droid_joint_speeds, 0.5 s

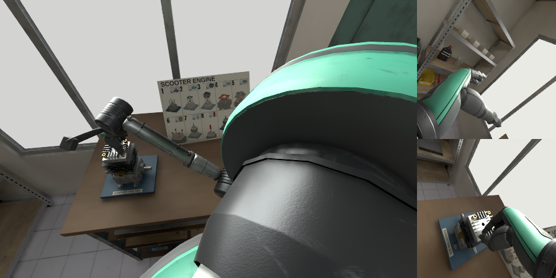R joints 15 13 -14 113 2 -91 25, 488 -181 202, -1 1 -100, 99 -14 -1, 0, tips 16 39 123, 17 52 125, 6 44 67, -10 42 59, -22 41 54. L joints -1 24 51 130 78 -65 55, 401 388 520, 63 -77 -9, -78 -61 -14, 96, tips 15 12 123, 21 -106 124, 4 -106 125, -13 -107 122, -28 -104 102. Torso joints 445. Base. Head -54 48. Camera 46 -64 643, 39 -55 -74, -81 -58 0

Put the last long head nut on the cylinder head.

[0.00, 0.00, 0.00, 0.00, 0.00, 0.00, 0.00, 0.86, -0.002, -0.030, 0.003, -0.003, 0.021, 0.001, 0.000, -0.002, 0.011, 0.000, -0.004, 0.008, -0.002, 0.000, 0.005, 0.00, 0.00, 0.00, 0.00, 0.00, 0.00, 0.00, 0.00, 0.000, 0.000, 0.000, 0.000, 0.000, 0.000, 0.000, 0.000, 0.000, 0.000, 0.000, 0.000, 0.000, 0.000, 0.000, 0.000, 0.000, 0.000, 0.000, 0.00, 0.00]
